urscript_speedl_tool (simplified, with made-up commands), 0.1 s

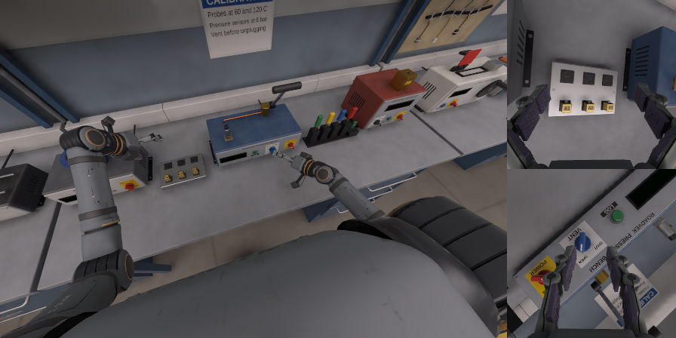R 119 606 445, -60 42 68, -70 -68 -21, 42. L -388 510 406, 15 82 55, 84 -40 37, 106. Camera 697, 0 85 52, 100 0 0

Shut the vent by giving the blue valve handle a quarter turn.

right: speedl(in_tool([0.000, 0.000, 0.000, 0.00, 0.00, 0.00]), a=5)
right: rq_move(154)
left: speedl(in_tool([0.000, 0.000, 0.000, 0.00, 0.00, 0.00]), a=5)
left: rq_move(0)
